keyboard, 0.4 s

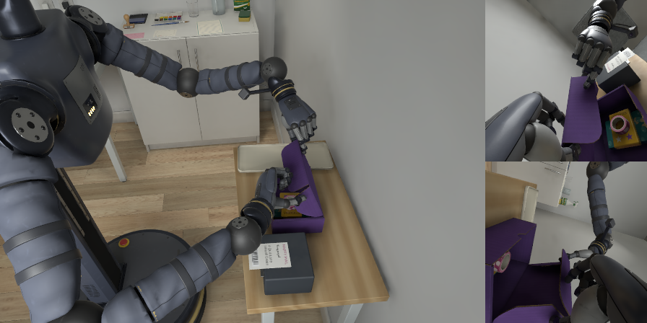R 101 594 541, 85 33 41, -36 -21 91, 35, tips 15 12 124, 15 81 125, 6 44 74, -10 40 66, -21 39 59. L 131 585 674, 25 93 -26, -27 33 90, 16, tips 17 -25 124, 15 -68 124, 6 -43 66, -10 -40 59, -21 -40 54. Base. Camera 755, -3 68 73, 100 4 0

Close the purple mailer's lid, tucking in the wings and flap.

R> d2 f1 w5 i3 q6 x35 thumb 1 15 -4 index 1 -15 -5 middle 0 0 -2 ring 0 0 -3 little 1 1 -2 L> f2 s6 k1 z4 thumb -1 3 1 index 0 -3 0 middle 0 -1 4 ring 0 0 4 little 0 0 2
